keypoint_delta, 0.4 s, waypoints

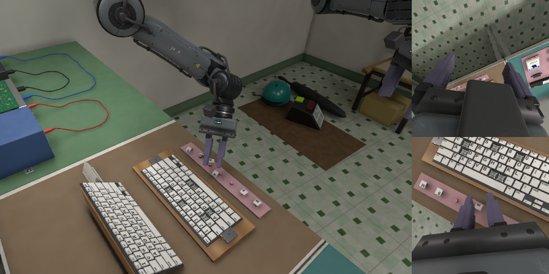R 28 528 539, -15 79 -59, -97 0 25, 25. L 431 321 524, -7 100 -7, 0 -7 -100, 94. Base. Camera 569, 1 63 77, 100 -2 0

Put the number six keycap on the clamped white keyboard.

R482507549531502506528502489 L500500500 B499500500
